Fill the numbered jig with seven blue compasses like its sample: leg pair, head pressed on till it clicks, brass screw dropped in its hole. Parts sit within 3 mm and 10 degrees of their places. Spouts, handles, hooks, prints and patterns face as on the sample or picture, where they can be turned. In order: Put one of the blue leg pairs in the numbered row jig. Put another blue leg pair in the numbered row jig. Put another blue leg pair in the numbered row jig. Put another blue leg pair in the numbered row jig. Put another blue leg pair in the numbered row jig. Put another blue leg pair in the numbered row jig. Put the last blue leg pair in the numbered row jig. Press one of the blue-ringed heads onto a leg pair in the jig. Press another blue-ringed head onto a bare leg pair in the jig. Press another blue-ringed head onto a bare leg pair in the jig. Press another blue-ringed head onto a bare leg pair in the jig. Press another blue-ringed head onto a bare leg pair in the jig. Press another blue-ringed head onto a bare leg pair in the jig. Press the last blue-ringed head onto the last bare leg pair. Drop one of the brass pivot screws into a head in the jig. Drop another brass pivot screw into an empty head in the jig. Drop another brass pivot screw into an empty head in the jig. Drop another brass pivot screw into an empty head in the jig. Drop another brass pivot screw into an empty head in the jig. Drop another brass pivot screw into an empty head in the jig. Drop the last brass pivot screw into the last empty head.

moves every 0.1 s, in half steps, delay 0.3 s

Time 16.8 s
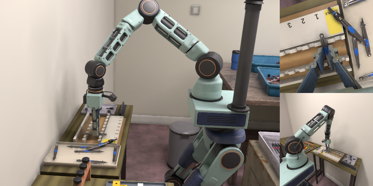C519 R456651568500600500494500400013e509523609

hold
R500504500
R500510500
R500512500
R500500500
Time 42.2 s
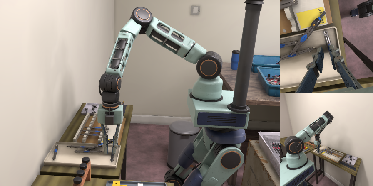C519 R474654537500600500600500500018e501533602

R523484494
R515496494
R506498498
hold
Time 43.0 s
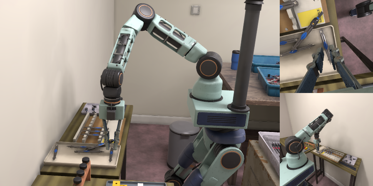C519 R476649536500600500600500500018e503529602

R501522502e491518504
R501512502e496506501
hold
hold
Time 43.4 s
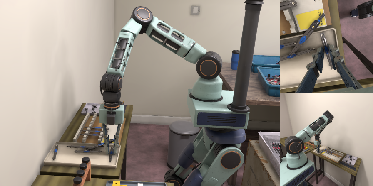C519 R476655537500600500600500501018e501533603

hold
R500502500500500500491
hold
hold
hold
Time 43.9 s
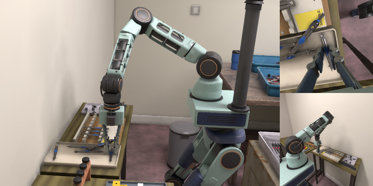C519 R476656537500600500600500501017e501533603

hold
R498502501500500500496
R498494501500500500504
R498482501
R500462500500504500500
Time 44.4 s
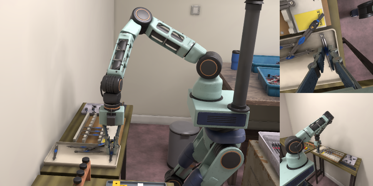C519 R476656537500600500600500501013e501533603

R500442500500510500500
R496432518500526500500
R488432543500548500500
R481448567499560498500e543458540
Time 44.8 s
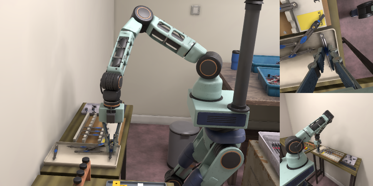C519 R476650538500600500600500499013e504528604

R477474585499564498500e538472544
R472494596499566498500e535480542
R471500597500566500500e530484535
R470500600502566499500e529486531
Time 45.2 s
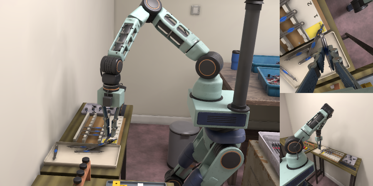C519 R473637548500600500593500463013e514518612

R472500598502566499500e527488528
R473500597503566500500e523490525
R472502598503566500500
R473514593500564500500
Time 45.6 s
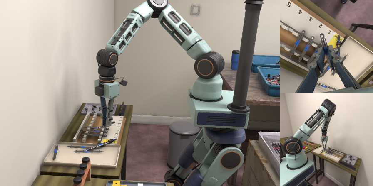C519 R467637570500600499563499422013e520515619

R478534577500560500500
R485544552501550502500
R493540525501534502500
R497526507503520500500
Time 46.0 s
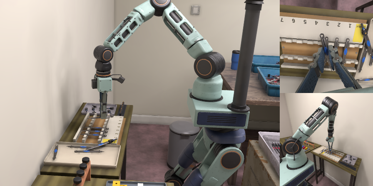C519 R462639591500600500518500402013e522516624

R498512501
hold
hold
R502498499498500501500
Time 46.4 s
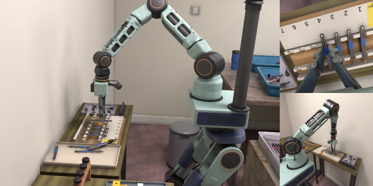C519 R460646596500600501495501400013e519518623

hold
R500500500
R494508499
R487520499
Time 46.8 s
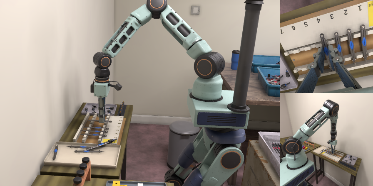C519 R460646596500600500495500400013e520518623

R486524500
R493522500500498500500
R499514498
R500506500500500500500
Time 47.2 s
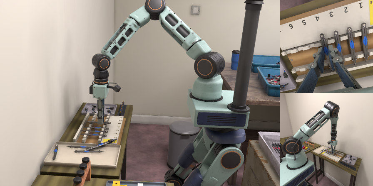C519 R458650596500600500495500400013e517521623

hold
hold
R500502500500500500510
R500502500500500500505
hold
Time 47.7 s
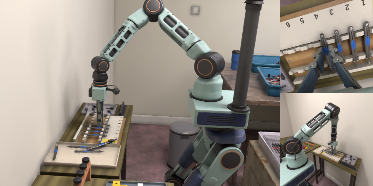C519 R458652596500600500495500400013e516522623

hold
R500492500e505500507
R500478500
R495462493500490500500
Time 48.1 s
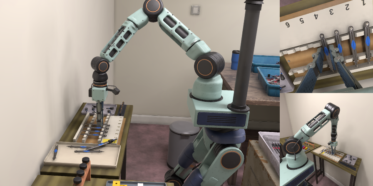C519 R458652596500600500495500400018e516522623

R489450481500472500500
R478458459500454500500
R464474432500442500500
R454488415500436500500e455538478
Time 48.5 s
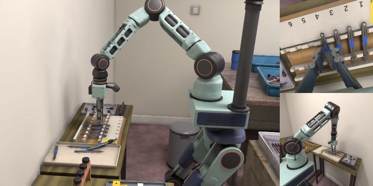C519 R457646594500600500501500400018e518519624

R451496410500434500500e449546473
R452500411500432500500e450548464
R452500411501434502500e453548458
R452500411500434503500
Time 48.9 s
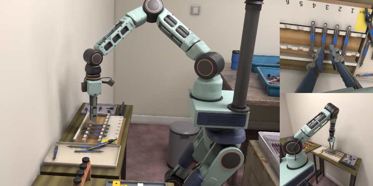C519 R449640579500600500545500411018e510526619

R450500408498432501500
R451502410500432500500
R451500410500432503500
R454508415500434503500
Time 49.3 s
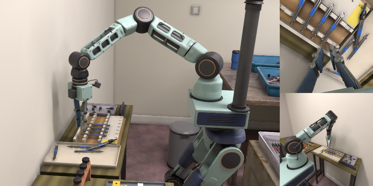C519 R438640560500600500583500444018e500537608

R457524422500436503500
R468536444500448503500
R484536474500464503500e487540475
R494526492500478503500e493526497
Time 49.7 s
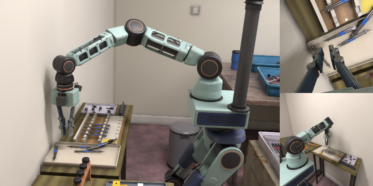C519 R428642541501600500600499492018e492551592

Re499508506
R500502500
hold
hold
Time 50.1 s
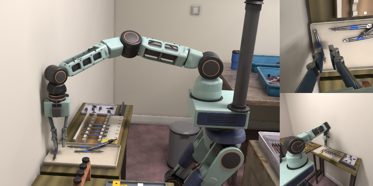C519 R424649535500600500599500516018e491557588

R496516508
R492530516500502503500
R495532513
R499522506
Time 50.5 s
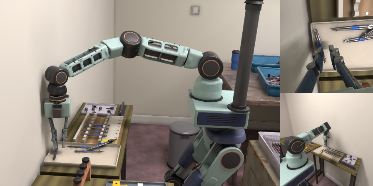C519 R424649535500600500599500516018e490557589

R508514501500502500500
R516504501
R522504504
R522504504
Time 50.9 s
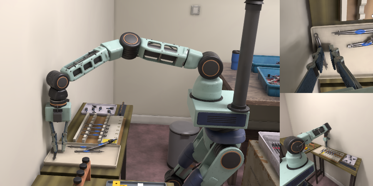C519 R424654537498600500599502515018e490558590

R521504502
R518500502
R511484502
R499468498499500496500
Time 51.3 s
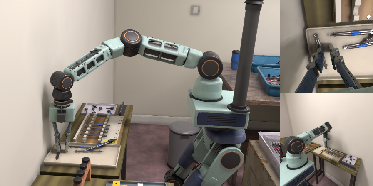C519 R428654538497600500599503515018e491555593

R484470492
R475486489500500497500
R481498494
R493500497
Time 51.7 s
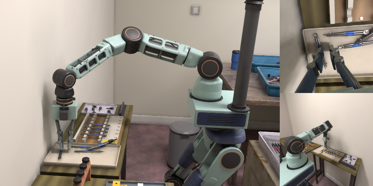C519 R429650538499600500599501515018e492553593

hold
hold
R496516508
R492532513500502500500
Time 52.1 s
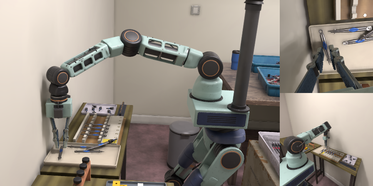C519 R426649537500600500599500515018e491555590

R494534509e495526506
R500524503
R501512502
hold
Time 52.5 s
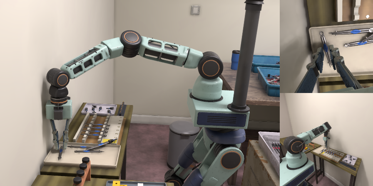C519 R425654538500600500599500514018e490559590

R500502500
hold
R500502500500500500490
hold
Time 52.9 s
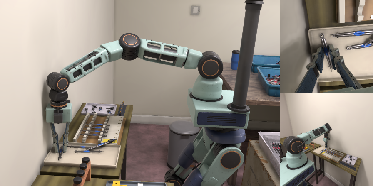C519 R425656538500600500599500514018e490559591

hold
hold
R497498500
R497488500
